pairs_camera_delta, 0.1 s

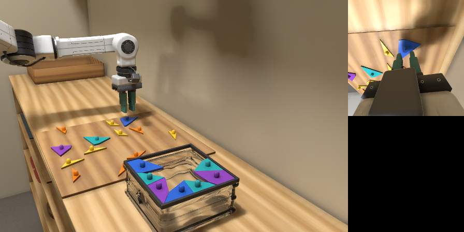R -167 -29 1096, -2 93 36, 79 -21 58, 22. Base. Camera 440, 2 -93 -37

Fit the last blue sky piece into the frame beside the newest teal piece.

position x=-5 y=+10 z=+12 rotation rx=+0.4 ry=-0.4 rz=+0.0 | base forward=+0 left=+0 turn_left=+0.0
